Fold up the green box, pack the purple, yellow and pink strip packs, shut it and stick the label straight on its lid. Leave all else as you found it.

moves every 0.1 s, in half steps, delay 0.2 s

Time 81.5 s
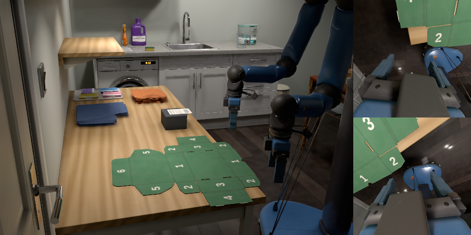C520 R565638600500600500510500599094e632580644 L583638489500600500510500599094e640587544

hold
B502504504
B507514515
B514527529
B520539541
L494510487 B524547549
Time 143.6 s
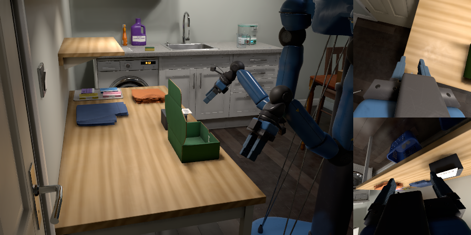C520 R541632678437576513481500402093e627632624 L561627498452582468464514592036e648631518

B493468520
B493466522
B493463523
B492460525
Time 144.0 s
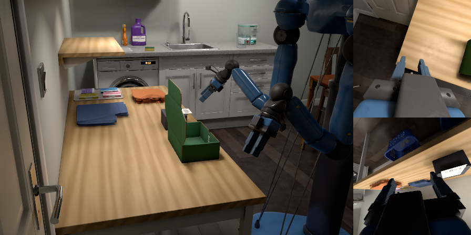C520 R535632684436576509486500401093e624632635 L565627505454582466458514590036e651631530

B492458527
B491456528
B491454529
B491452530
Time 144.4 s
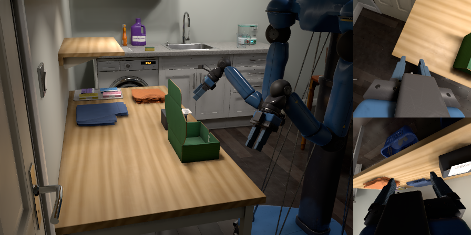C520 R526632692435576504494500400093e618632650 L570627516457582462451514586036e654631547

B491450531
B490449533
B490447534
B489446534
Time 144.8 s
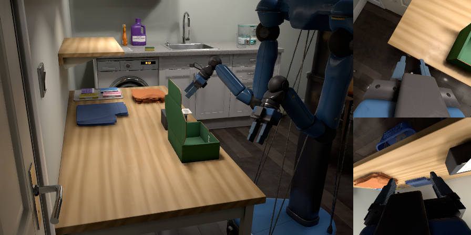C520 R514632701435576498503500400093e610632667 L574627530461582458444514581036e655631568

B489445534
B489445535
B490445535
B490445535
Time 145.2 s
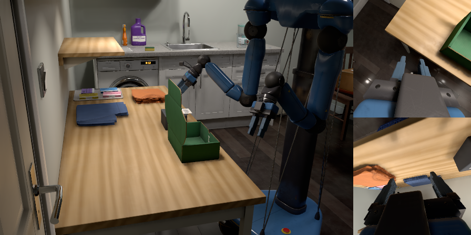C520 R500632710436576491514500401093e600632685 L578627546465582454435514575036e654631592

B490445535
B489445535
B489445535
B490446534
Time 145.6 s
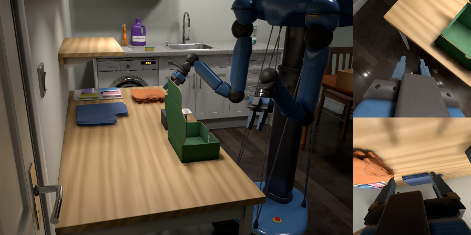C520 R485632716437576484525500403093e586632703 L580627562471582451428514567036e651631616

B490447533
B490449533
B490450532
B491451531
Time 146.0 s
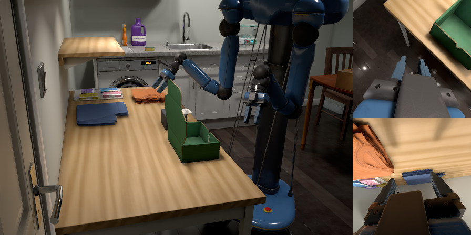C520 R470632722439576478535500406093e572632719 L580627578476582448421514560036e645631639

B491453530
B491456528
B491458526
B492460525
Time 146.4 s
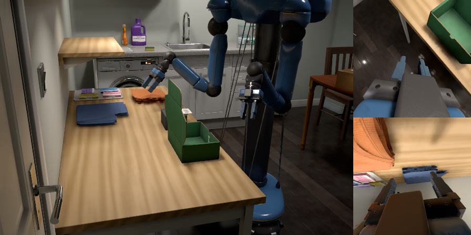C520 R456632724442576472543500410093e557632731 L579627592481582446416514552036e638631659

B493463524
B493465522
B493468520
B494471519
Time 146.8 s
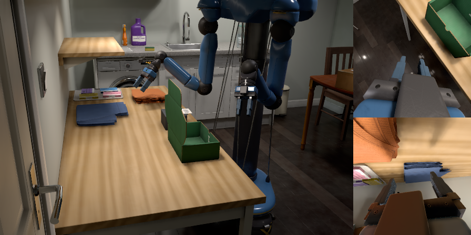C520 R444632726444576468550500413093e544632741 L577627603485582445412514545036e630631675

B495474517
B495478514
B496481512
B497484510
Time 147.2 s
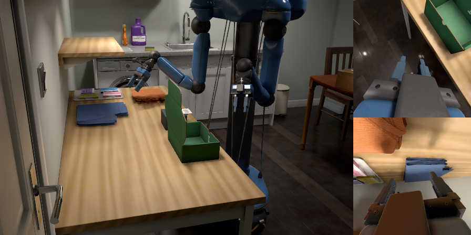C520 R435632727446576465555500416093e534632747 L575627611488582444410514540036e624631686

B497488508
B498492506
B499495503
hold
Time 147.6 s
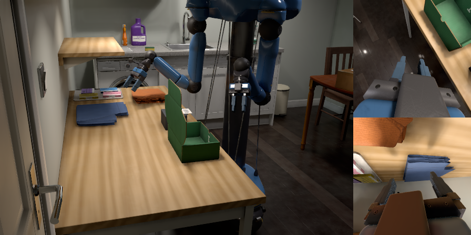C520 R431632727447576463557500418093e529632751 L574627615490582444409515538036e620631692

hold
hold
B498497505
B494490516
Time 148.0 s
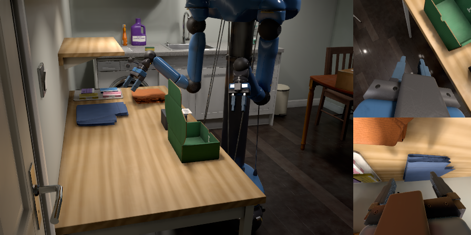C520 R431632726447576463557500418093e528632751 L574627615490582444408514538036e620631693

B489480531
B485471544
B482465553
B481463558
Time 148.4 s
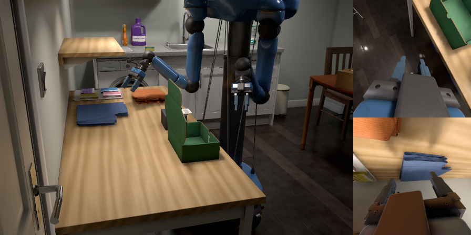C520 R429631721449576460562500422093e525632752 L579627620493582444406514531036e620631699

B482464557
B484467552
B487473543
B490482531
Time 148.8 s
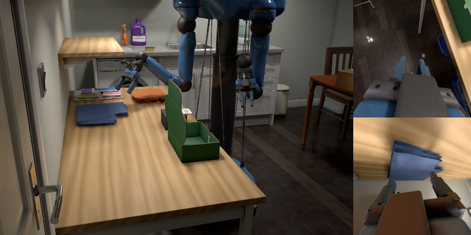C520 R424632710457576451575500434093e514632756 L589627636503582443402514515036e616631720

B495492515
hold
hold
hold
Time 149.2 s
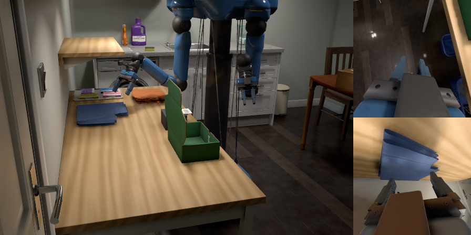C520 R422632705461576448580500440093e508632758 L593627643508582443401515507036e613631731

hold
hold
hold
hold
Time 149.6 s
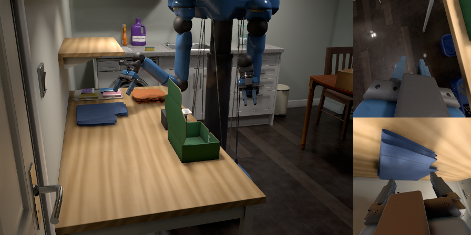C520 R423632704461576449580500440093e508632757 L594627642508582443401514507036e613631731

hold
R497496508507494507500
R491494519514484516500
R486492530524472528500
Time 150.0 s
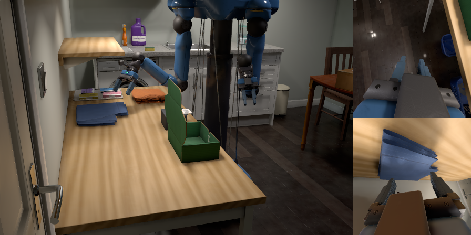C520 R423632704461576449580501440093e508632757 L594627643508582443401514507036e613631731

R482490540535462537500
R480490546543456542500
R480494546547452543500
R482498542549450539500
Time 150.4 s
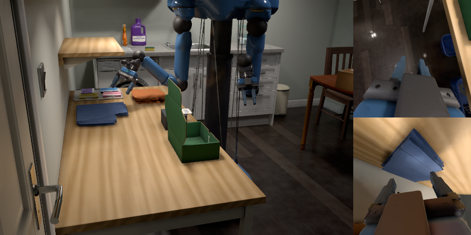C520 R419630712454577455588531464093e508632758 L593627643508582443401514507036e613631731

R484500540550450535500
R482506542552450533500
R476510541554448530500
R466516544557450524500
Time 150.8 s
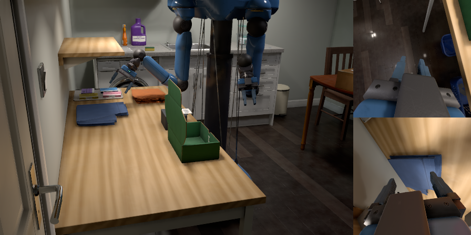C520 R415629721447577465579560513093e509632758 L594627643508582443401514507036e613631731

R455522546560450520500
R443528551562450517500
R430532555563452513500
R421530560564454507500
